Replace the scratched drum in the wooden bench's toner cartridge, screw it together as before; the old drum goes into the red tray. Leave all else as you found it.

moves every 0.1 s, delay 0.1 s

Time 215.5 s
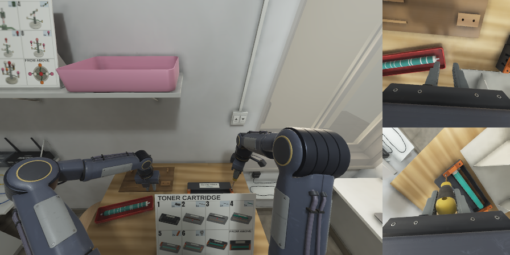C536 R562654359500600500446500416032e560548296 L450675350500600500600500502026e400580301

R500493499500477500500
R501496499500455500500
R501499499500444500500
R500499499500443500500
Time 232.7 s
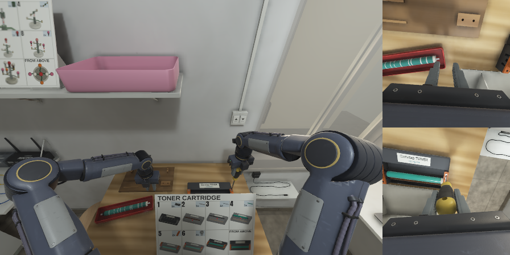C536 R562653359501600500590500544032e578551295 L450675350500600500600500502026e400580301

R501499499500441500500
R500500499500443500500
R500500499500442501500
R500499499500441501500
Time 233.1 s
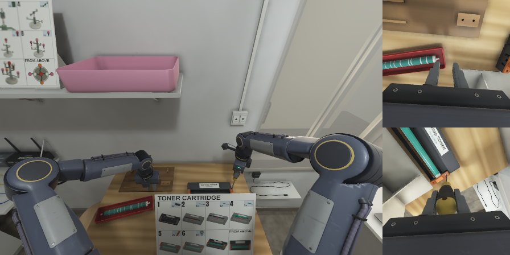C536 R562653359500600500524500597032e584553295 L450675350500600500600500502026e400580301

R500499499500442500500
R500499498500441500500
R500499499500442500500
R501500499501445500500
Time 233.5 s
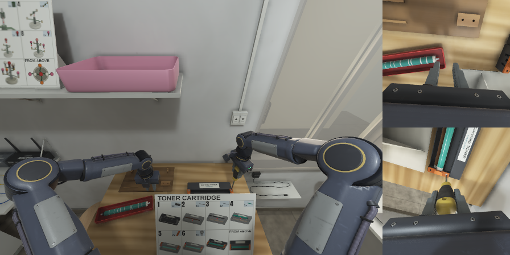C536 R562653359500600500432500574032e589556296 L450675350500600500600500502026e400580301

R501501499501462500500
R500502499500482500500
R500504499500500500500
R500505499500514500500e501503504
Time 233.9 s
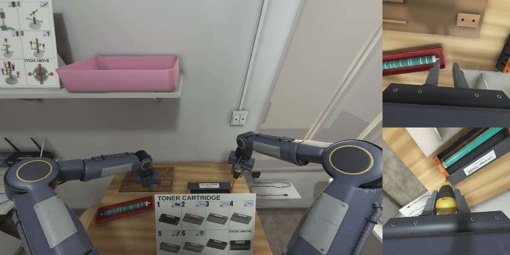C536 R562654359500600500411500546032e591558296 L450675350500600500600500502026e400580301

R500503498500533500500
R500501499500549500500
R500501499500557500500
R500501499500558500500
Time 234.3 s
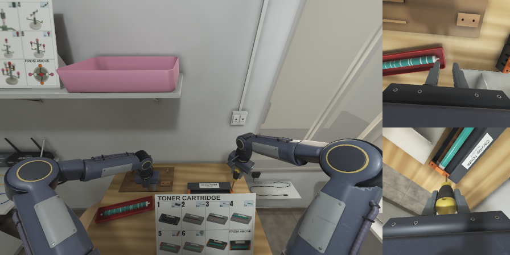C536 R562655359500600500447500585032e588556297 L450675350500600500600500502026e400580301

R500501499500559500500
R500501499500559500500
R500501499500558500500
R500501499500559500500
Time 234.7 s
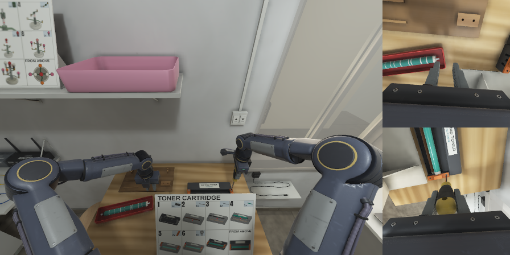C536 R562655359500600500530500595032e583553296 L450675350500600500600500502026e400580301

R500501499500558500500
R500501499500558500500
R500501499500558500500
R500501499500558500500
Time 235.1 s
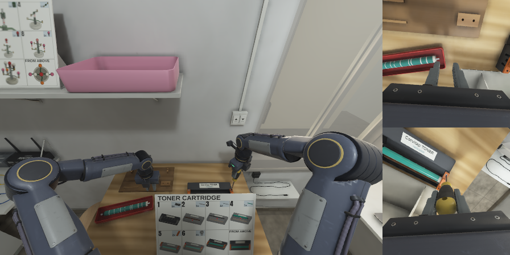C536 R562655359500600500592500540032e577551296 L450675350500600500600500502026e400580301

R500501499500559500500
R500501499500558500500
R500501499500558500500
R500501499500559500500
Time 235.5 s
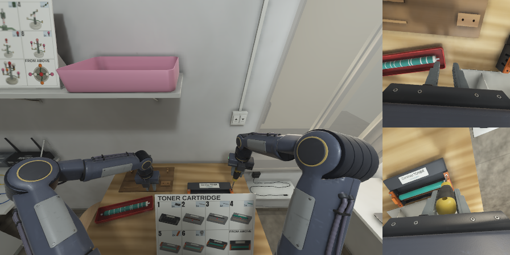C536 R562655359500600499590500456032e571550297 L450675350500600500600500502026e400580301

R500501499500558500500
R500501499500558500500
R500501498500558500500
R500501498500558500500
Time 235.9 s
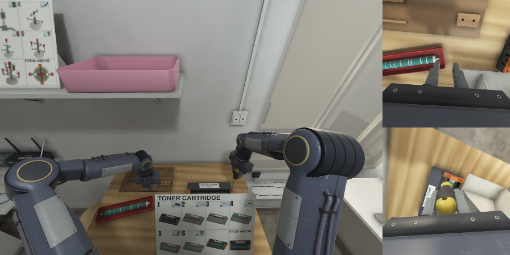C536 R562655359500600499527500404032e564549297 L450675350500600500600500502026e400580301

R500501498500559500500
R500500499500554500500
R500497499500532500500
R500493499500504500500
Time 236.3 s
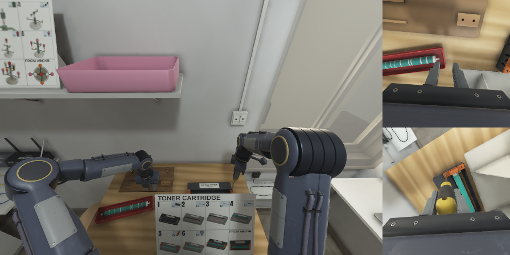C536 R562655359500600500450500413032e557548297 L450675350500600500600500502026e400580301

R500493499500475500500
R501496499500454500500
R501499499500445500500
R500499499500442500500
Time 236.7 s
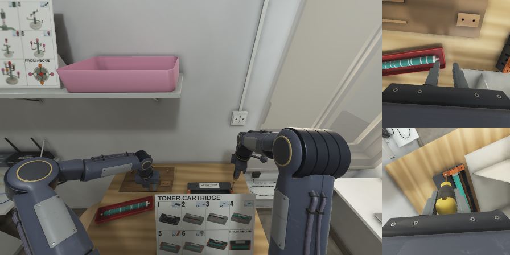C536 R562653359500600500492500400032e562548296 L450675350500600500600500502026e400580301

R500499499500442500500
R500499499500444500500
R500499499500444501500
R500499498500443501500
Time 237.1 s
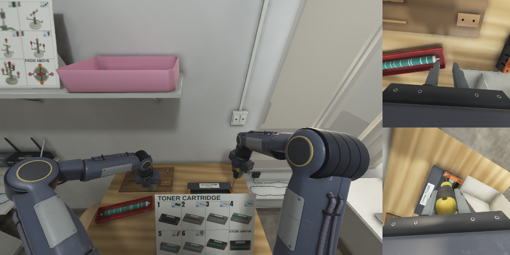C536 R562653359500600500570500429032e569549296 L450675350500600500600500502026e400580301

R500499499500442500500
R500500499500443500500
R500499499500442500500
R500499499500443500500
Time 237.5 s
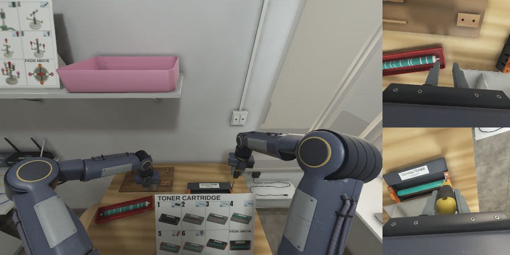C536 R562653359500600499600500507032e576550296 L450675350500600500600500502026e400580301

R500499499500443500500
R500499499500442500500
R500499499501442500500
R500499498500442500500
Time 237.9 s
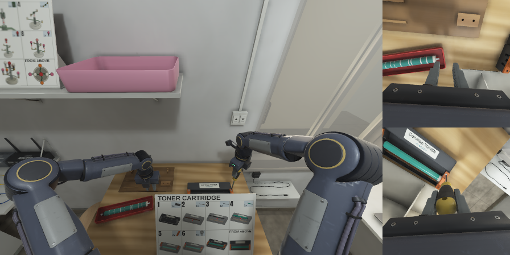C536 R562653359500600500561500579032e581552295 L450675350500600500600500502026e400580301

R500500498500442500500
R500500499500443501500
R501499499500443501500
R501499499500442500500
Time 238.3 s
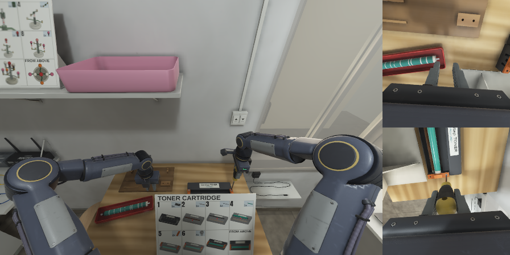C536 R562653359500600500479500598032e586555295 L450675350500600500600500502026e400580301

R500499499500443500500
R500500499500445500500
R500501499501461500500
R500502498501482500500
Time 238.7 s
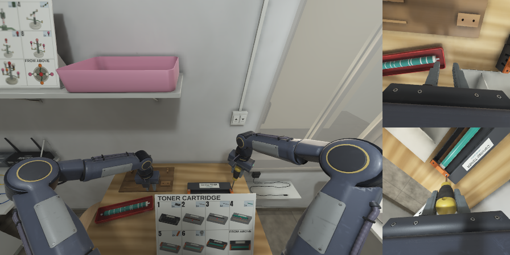C536 R562654359500600500415500553032e591557296 L450675350500600500600500502026e400580301

R500504499500500500500
R500505499500511500500
R500503499500510500500
hold
